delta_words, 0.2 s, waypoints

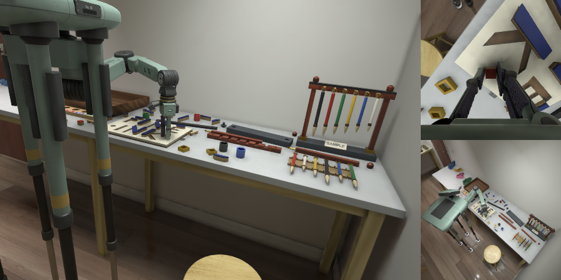R -162 406 1090, 0 100 0, -39 0 92, 26. Base. Camera 1243, 3 36 93, 100 -8 0

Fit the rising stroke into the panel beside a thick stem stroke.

R right 1 up 19 near 1 cw 1 B500500500
